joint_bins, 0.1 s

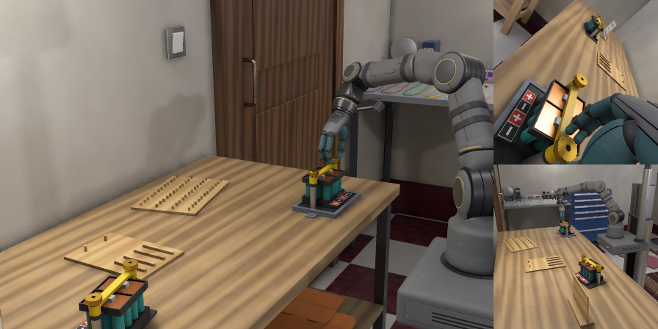R joints 59 29 35 80 20 82 -104, 452 -152 106, 1 -1 -100, 29 96 0, 30, tips 12 18 104, 20 61 106, 5 61 105. Torso joints 424. Base. Camera -134 1259 573, 49 -82 -30, -86 -51 -3

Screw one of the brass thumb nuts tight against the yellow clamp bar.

122 136 130 117 119 141 115 98 128 128 128 128 128 128 128 128 128 128 128 128 128
